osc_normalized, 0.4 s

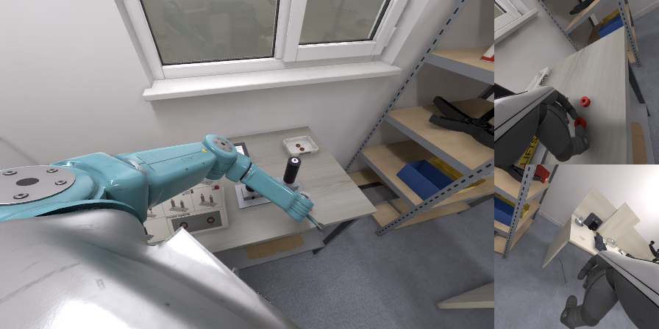R 503 -379 281, 0 0 -100, 41 -91 0, 22, tips 16 21 106, 17 72 108, 6 44 74. L 506 57 3, 1 0 -100, -100 -9 -1, 6, tips 17 -31 107, 18 -61 108, 6 -43 69. Base. Head 36 48. Camera 122 46 640, 54 39 -74, 59 -81 0

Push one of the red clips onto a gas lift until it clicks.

[0.000, 0.000, 0.000, 0.000, 0.000, 0.000, 0.54, 0.000, 0.000, 0.000, 0.000, 0.000, 0.000, 0.000, 0.000, 0.000, 0.002, 0.003, 0.118, 0.000, 0.000, 0.000, 1.00, 0.004, -0.010, -0.004, 0.001, 0.015, -0.005, 0.000, 0.000, -0.020, 0.000, 0.000, 0.000, 0.000, 0.000]
